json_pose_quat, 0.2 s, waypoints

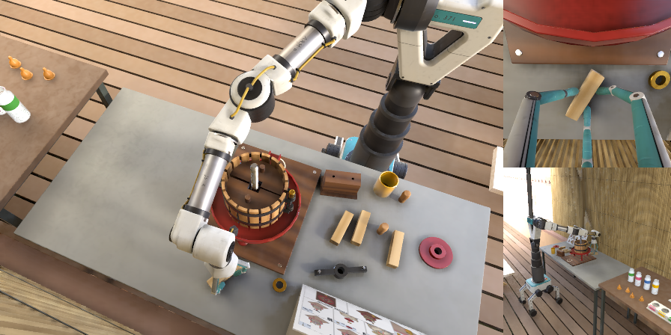R 699 -369 23, 0 0 -100, 54 84 0, 40, tips 0 -27 199, 22 13 199, -23 13 199. Base. Camera 885 -205 1091, -45 -17 -88, -32 95 -2
{"arm": {"position": [0.699, -0.369, 0.023], "rotation": [0.000, -0.284, -0.959, 0.001], "gripper": 0.040, "thumb": [0.000, -0.027, 0.199], "index": [0.022, 0.013, 0.199], "middle": [-0.023, 0.013, 0.199]}, "base": [0.000, 0.000, 0.000]}

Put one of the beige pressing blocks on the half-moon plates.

{"arm": {"gripper": 0.035, "index": [0.018, 0.010, 0.199], "middle": [-0.020, 0.012, 0.199]}}
